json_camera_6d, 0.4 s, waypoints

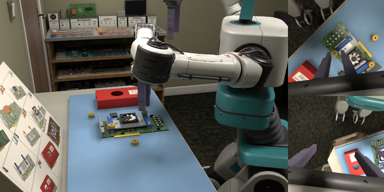R 123 -265 1228, 0 91 41, -26 40 -88, 128. L 1 33 1051, -1 91 41, -36 38 -85, 32. Base. Camera 1393, 0 -91 -41
{"right": {"position": [0.123, -0.265, 1.228], "rotation": [0.965, 0.109, -0.238, -0.262, 0.399, -0.879], "gripper": 0.128}, "left": {"position": [0.001, 0.033, 1.051], "rotation": [0.932, 0.156, -0.327, -0.363, 0.383, -0.849], "gripper": 0.032}, "base": [0.000, 0.000, 0.000]}

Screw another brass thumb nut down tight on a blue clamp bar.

{"right": {"position": [0.123, -0.265, 1.228], "rotation": [0.965, 0.109, -0.238, -0.262, 0.399, -0.879], "gripper": 0.128}, "left": {"position": [-0.006, 0.043, 1.017], "rotation": [0.967, -0.105, 0.233, 0.256, 0.400, -0.880], "gripper": 0.032}, "base": [0.000, 0.000, 0.000]}
